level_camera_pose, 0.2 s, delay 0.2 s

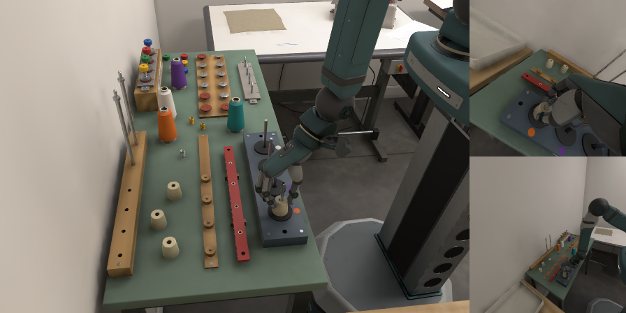R 104 611 536, 8 97 -25, -99 6 -10, 21, tips 14 29 125, 22 65 124, 4 66 123. Base. Camera 1513, 0 67 74, 100 0 0
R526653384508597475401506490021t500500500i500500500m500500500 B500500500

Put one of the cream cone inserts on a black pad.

R526653384508596475401505490006t501511497i499494498m501495498
